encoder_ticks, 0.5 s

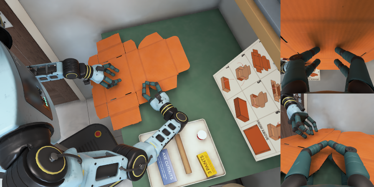R joints 32 13 -43 38 126 -75 -41, 471 -12 55, -4 99 -12, 97 6 21, 0, tips 18 -5 130, 19 8 130, -19 7 130, -19 -7 130. L joints -35 12 -18 122 -4 -37 -86, 378 121 37, 71 -24 -66, 32 95 0, 36, tips 18 26 131, 19 -26 131, -19 -26 131, -19 27 131. Torso joints 763. Base. Camera 240 -383 901, 20 38 -90, 84 -54 -4
2411,2201,1555,2482,3483,1192,1577,0,18,-5,130,19,8,130,-19,7,130,-19,-7,130,1655,2180,1847,3436,2004,1627,1067,36,18,26,131,19,-26,131,-19,-26,131,-19,27,131,763,0,0,2048

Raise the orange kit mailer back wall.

2339,2250,1581,2639,3440,1270,1434,0,18,-3,130,19,5,129,-19,3,129,-19,-3,129,1665,2178,1846,3409,2003,1643,1069,36,18,26,131,19,-26,131,-19,-26,131,-19,26,131,763,0,0,2048
